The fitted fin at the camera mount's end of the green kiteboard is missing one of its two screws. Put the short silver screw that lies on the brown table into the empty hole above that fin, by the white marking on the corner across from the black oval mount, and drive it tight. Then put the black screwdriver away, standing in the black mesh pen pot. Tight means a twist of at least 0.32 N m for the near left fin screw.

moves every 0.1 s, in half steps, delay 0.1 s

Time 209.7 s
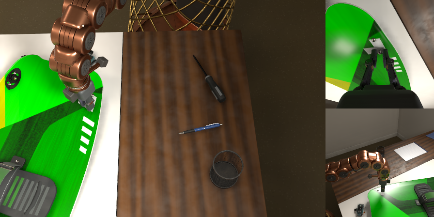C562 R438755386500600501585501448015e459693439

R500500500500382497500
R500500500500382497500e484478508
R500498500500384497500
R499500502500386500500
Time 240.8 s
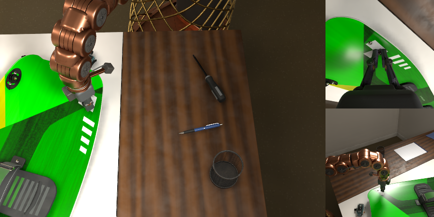C562 R438756386500600501552501414009e462687438

R500500500499612502500
R500500500500612500500
R498500499500612500500
R497500500499612502500
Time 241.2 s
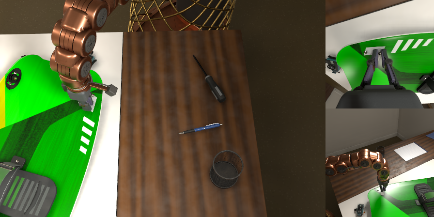C562 R438756386500600501473501404008e462688438

R500500500499612502500
R500500500500614500500
R500500500500614500500
R500500500499602502506
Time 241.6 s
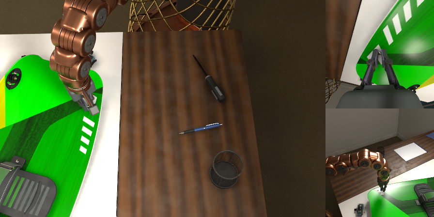C562 R438756386500600501411501454008e462688438

R500500500499562502500
R500500500500524500500
hold
hold
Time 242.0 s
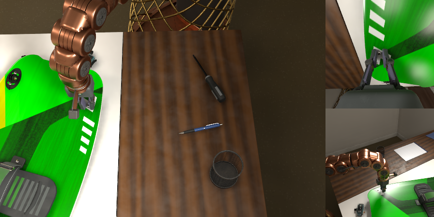C562 R438756386500600501400500501014e462687438

hold
R500500500500492500500
R500498500500454500500
R500496500500412500500
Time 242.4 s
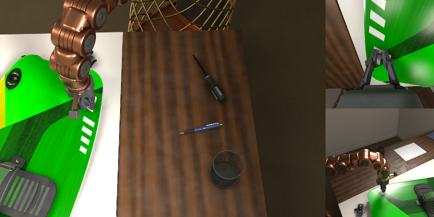C562 R438756386500600501400500499014e462687438

R500496500500392500500
R500498500501390498500
R500500500501402498500e494562501
R500502500500420497500e499564502
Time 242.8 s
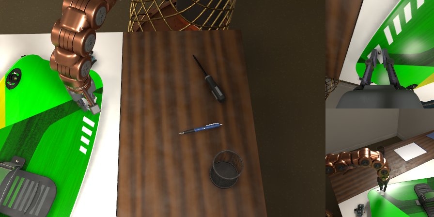C562 R438755386500600501424501435014e461683438

R503502500498420499500e506536502
R500502503500426500500
R500500500500434500500
R498502499500438500500e489524502
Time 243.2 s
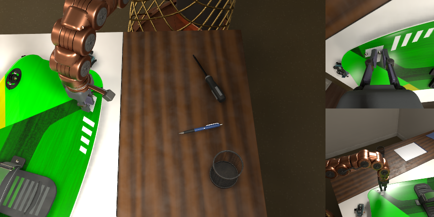C562 R438755386500600501470501405014e461691438

R499500502501438498500
R499500502501424498500
R500498500500402497500
R499502502500388497500
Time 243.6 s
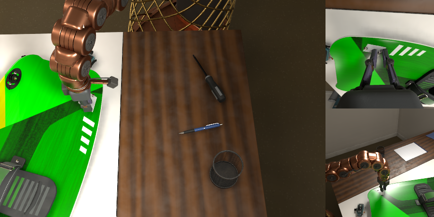C562 R438755386500600501519501402014e459694439

R500500500500382497500
R501500498498382499500
R500498500500382500500
R500500503501384498500
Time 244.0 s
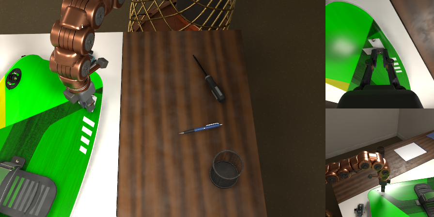C562 R438755386500600501585500448014e457694440

R500498503501386498500e488462506
R499496502500388497500
R498498499498388499500e496494502
R498500499498388499500
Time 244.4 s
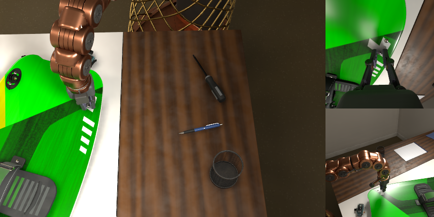C562 R438755386500600502596499528014e455687440

R498500499500388497500
R501498498500388497500
R502500501500388500500
R499498502500388500500
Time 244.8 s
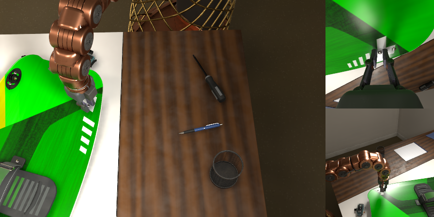C562 R438755386501600501545499589014e455688440

R500500500498386499500
R500502500500388497500
R499498502501388498500
R504500498500394500500
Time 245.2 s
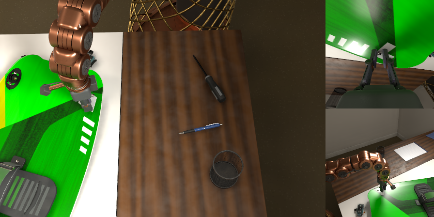C562 R438755386500600501466499594014e455688441

R497498500500432500500
Re496500502
R501502498
hold
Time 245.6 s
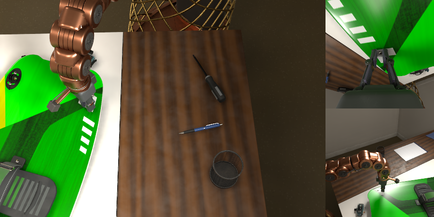C562 R439755386500600501424499565014e456688440

hold
hold
R502500501
R502502501500500500492e495480504
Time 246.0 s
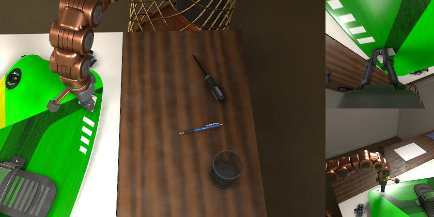C562 R438755386500600502425499566014e456688440

R499502502e495480504
hold
hold
R498504499498508499500
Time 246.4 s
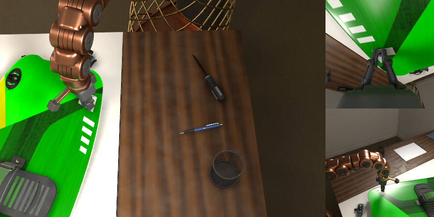C562 R438755386500600502425499566009e455685440

R498504499500548500500
R498502499499590502500e512470494
R501504498499614502500
R501498498499620502500e520484493
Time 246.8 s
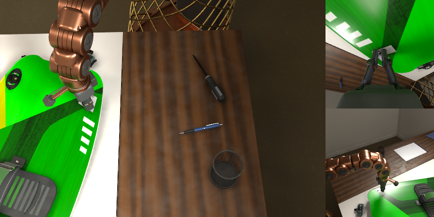C562 R438756386500600502449499586009e456684440

R501496498500620503500
R500504500502620501500
R500504500499620502500
R498506499500618503500
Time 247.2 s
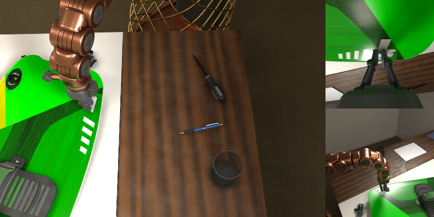C562 R438755386500600501533499595007e460682439

R500502497500616503500
R500506497502614501500
R500508500499612502500
R498508499499612502500
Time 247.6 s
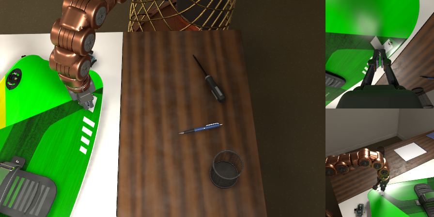C562 R438755386500600501592499539003e461687438

R501504498500614503500
R499504502502614501500
R500504500500614500500
R500504500500612500500
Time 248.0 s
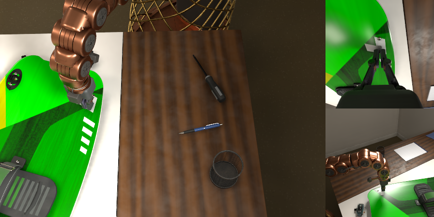C562 R438755386500600501591501459003e462688438

R500504500500612500500
R500504500499612502500
R503504500500614503500
R503504500502614501500
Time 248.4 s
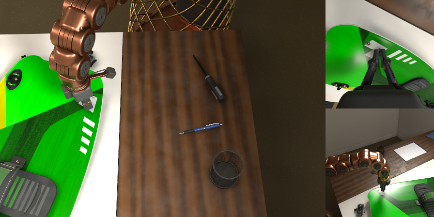C562 R438755386500600501533501406003e462687438

R500506500500612500500
R501502498500612500500
R501504498500602500500
R501506498500562500500
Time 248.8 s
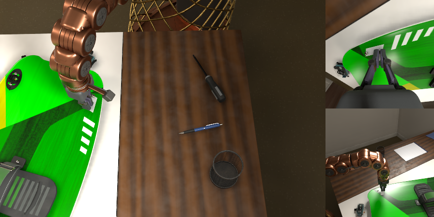C562 R438755386500600502454501411003e461688438

R501502498
hold
hold
R500500500500500500500
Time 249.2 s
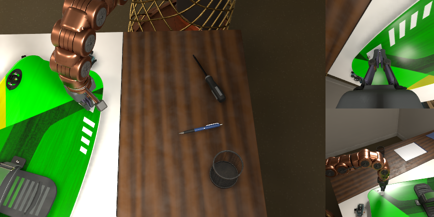C562 R438755386500600502431501427002e461688438

hold
hold
hold
hold
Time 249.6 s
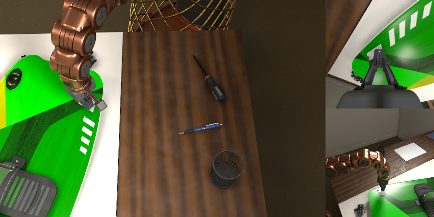C562 R438755386500600502431501428000e461688438

R499504502500500500496
R497504500500500500516
hold
hold
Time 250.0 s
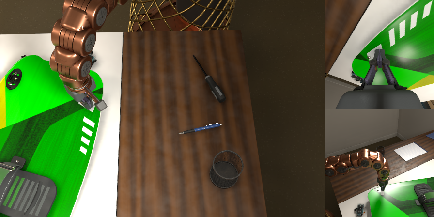C562 R438755386500600502431501428000e461688438

hold
hold
hold
R500500500500478500500
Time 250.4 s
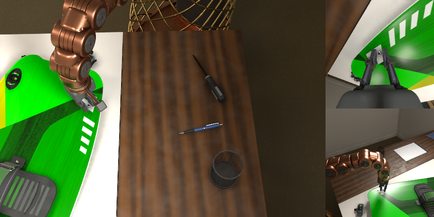C562 R438755386500600502431501428016e461688438

R500500500500436500500
R500500500500402497500
R500500500500388497500
R499500502500386497500
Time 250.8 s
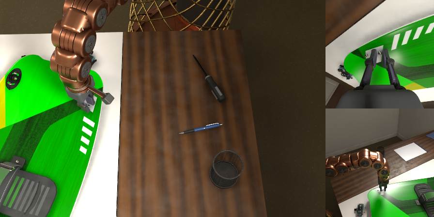C562 R438755386500600502465502407016e461687438

R503500500498382499500
R499500502500382497500
R497498500500382497500
R496502499500382497500e485506506
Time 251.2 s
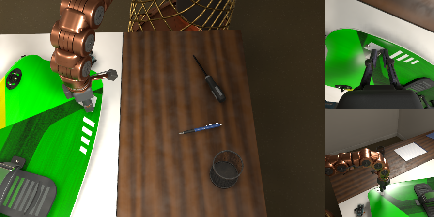C562 R439755386500600502547502412016e459683439

R500500500498380499500e488510506
R502502501500380497500
R500506503500384497500
R500500500500386497500
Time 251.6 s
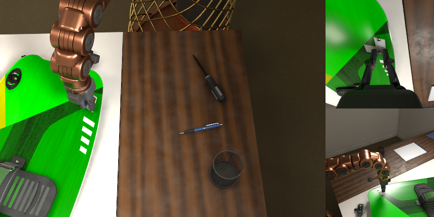C562 R438756386500600502598501478016e456686440

R497500500500386497500
R500502500498386499500
R499502502500388500500
R499502502500388500500
